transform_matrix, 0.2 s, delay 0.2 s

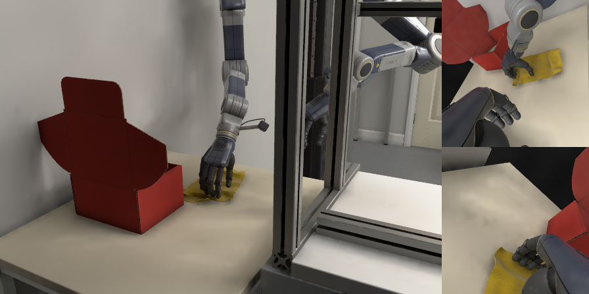R 482 -24 17, 5 1 -100, 99 9 5, 63, tips 15 7 124, 21 85 125, 4 85 125, -12 86 122, -27 87 109. L 345 174 142, 0 0 -100, -67 74 0, 39, tips 15 -20 124, 21 -74 125, 4 -74 125, -13 -75 122, -28 -76 109. Base. Camera 1452 559 549, -81 -49 -34, -51 86 -3
right matrix: -0.089 0.995 0.054 0.482 0.996 0.089 0.007 -0.024 0.002 0.054 -0.999 0.017; gripper: 0.063; thumb: 0.015 0.007 0.124; index: 0.021 0.085 0.125; middle: 0.004 0.085 0.125; ring: -0.012 0.086 0.122; little: -0.027 0.087 0.109
left matrix: -0.742 -0.671 -0.001 0.345 -0.671 0.742 0.002 0.174 0.000 0.002 -1.000 0.142; gripper: 0.039; thumb: 0.015 -0.020 0.124; index: 0.021 -0.074 0.125; middle: 0.004 -0.074 0.125; ring: -0.013 -0.075 0.122; little: -0.028 -0.076 0.109
base: 0.000 0.000 0.000

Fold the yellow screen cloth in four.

right matrix: -0.049 0.998 0.044 0.488 0.999 0.049 0.001 -0.027 -0.001 0.044 -0.999 0.014; gripper: 0.086; thumb: 0.016 -0.008 0.123; index: 0.021 0.093 0.125; middle: 0.004 0.093 0.125; ring: -0.012 0.094 0.122; little: -0.027 0.095 0.107
left matrix: -0.742 -0.671 -0.002 0.345 -0.671 0.742 0.002 0.173 0.000 0.003 -1.000 0.142; index: 0.021 -0.073 0.125; little: -0.028 -0.077 0.109
